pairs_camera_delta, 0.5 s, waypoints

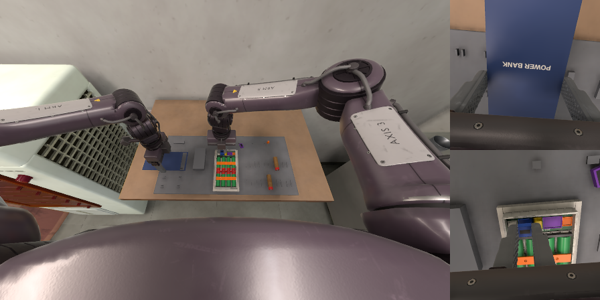R -13 2 675, 0 53 85, 100 0 0, 15. L -250 41 630, 0 53 85, 2 -85 53, 87. Base. Head 0 58. Camera 625, 0 -53 -85

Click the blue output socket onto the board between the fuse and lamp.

R: position x=+1 y=+5 z=+7 rotation rx=+0.1 ry=+0.4 rz=+0.4 grip=-4 | L: position x=+0 y=+0 z=+0 rotation rx=+0.0 ry=-0.1 rz=+0.0 grip=-4 | base forward=+0 left=+0 turn_left=+0.0
